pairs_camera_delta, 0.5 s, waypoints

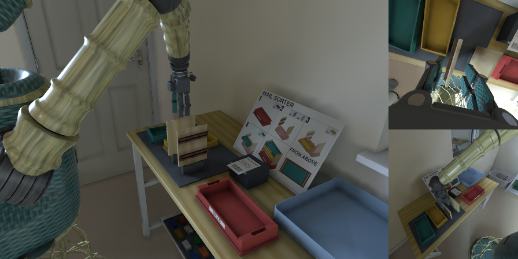R -56 -81 1202, 1 89 45, 48 39 -79, 46. Camera 1522, -1 -89 -45

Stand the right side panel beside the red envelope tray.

position x=+0 y=+6 z=+4 rotation rx=+0.2 ry=+0.1 rz=-0.2
